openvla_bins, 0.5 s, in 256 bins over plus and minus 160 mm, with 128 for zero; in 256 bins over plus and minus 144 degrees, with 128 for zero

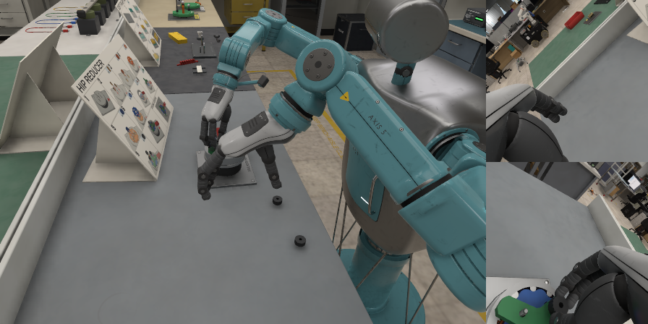R -67 -56 861, -3 80 59, -53 49 -69, 15, tips 14 32 123, 23 63 125, 6 61 124. L -2 38 543, -4 81 58, 98 -7 16, 96, tips 15 12 123, 21 -106 124, 4 -106 125. Base. Camera 1409, 3 -81 -58

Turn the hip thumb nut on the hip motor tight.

128 128 128 126 168 157 0 128 128 128 128 128 128 128 128 128 128 128 128 128 128 128 255 128 128 128 128 128 128 128 128 128 128 128 128
